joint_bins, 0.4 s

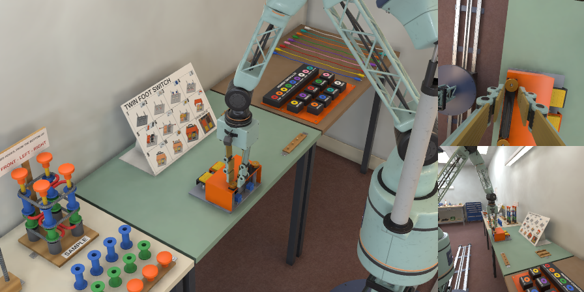R joints -27 31 129 1 19 -64, 541 265 130, 0 1 -100, 100 -1 0, 32. Torso joints 154. Base. Camera -326 1623 1443, 46 -66 -59, -82 -57 1

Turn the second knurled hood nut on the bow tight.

124 129 126 128 130 132 46 128 128 128 128
